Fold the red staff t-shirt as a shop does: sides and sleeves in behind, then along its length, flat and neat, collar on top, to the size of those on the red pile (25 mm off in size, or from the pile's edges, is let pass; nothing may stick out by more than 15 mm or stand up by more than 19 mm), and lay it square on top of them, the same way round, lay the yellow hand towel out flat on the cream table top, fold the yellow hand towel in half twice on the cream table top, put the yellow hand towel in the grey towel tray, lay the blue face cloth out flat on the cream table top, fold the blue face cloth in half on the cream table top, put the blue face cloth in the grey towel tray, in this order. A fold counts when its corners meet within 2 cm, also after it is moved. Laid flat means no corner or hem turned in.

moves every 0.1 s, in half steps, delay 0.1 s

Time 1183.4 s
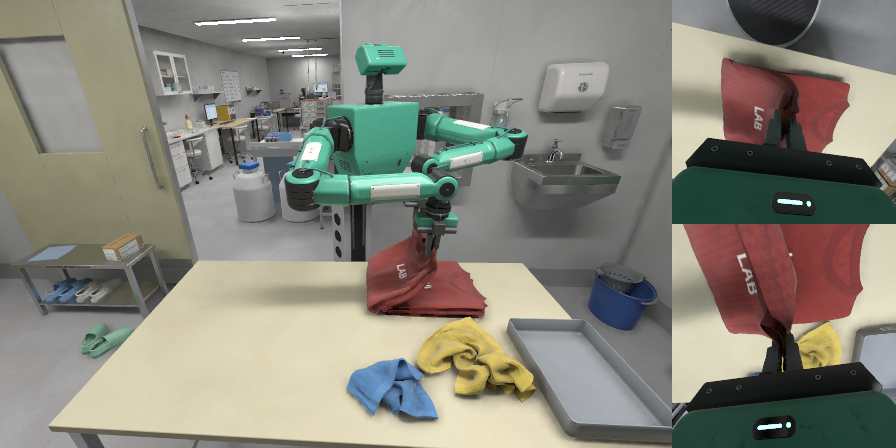C525 R566616444495600500600505496007e476560446 L569616493496600500600504496008e654551530

R527526502499500506500 L528528500500498507500
R525524501500500504500 L527526502500498507500
R524526503500498504500 L525526501499500506500
R524526503500498507500 L525526501500500504500
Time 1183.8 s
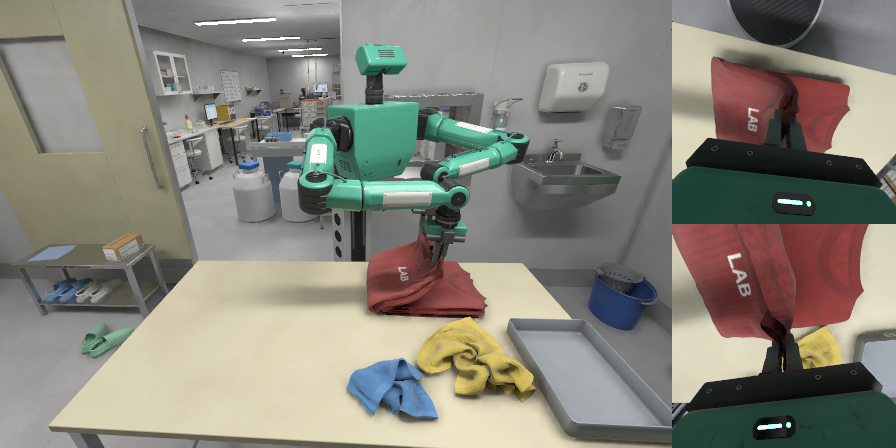C525 R573623443490600500599510496007e486563446 L575623493490600500599510496008e661557537

R525526501500500507500 L525526501501500505500
R525526501500500504500 L525526501500500507500
R522524502500500504500 L522526502499498506500
R520522503499500506500 L521524501500498504500
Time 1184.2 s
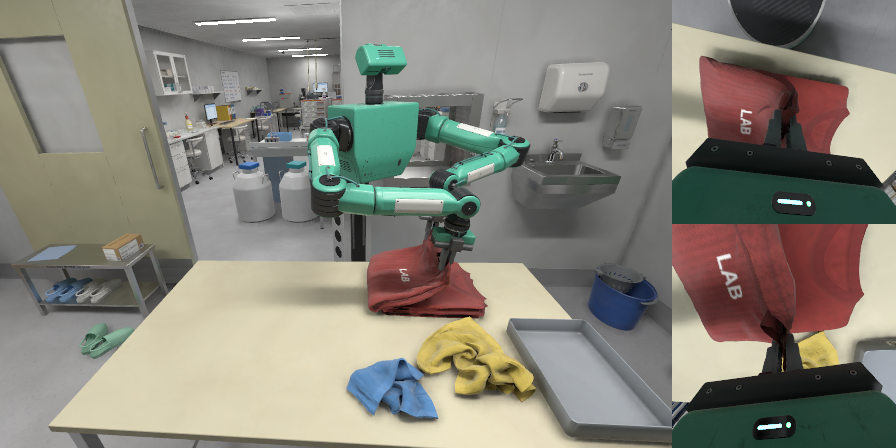C525 R578629443486599501599514496007e494566447 L580629493486599500599514496008e665561542

R518518501499500506500 L518518501500500504500
R515516502500498504500 L515516502500500504500
R512514503500498504500 L513514501500500504500
R511512502500500504500 L512512500500500504500
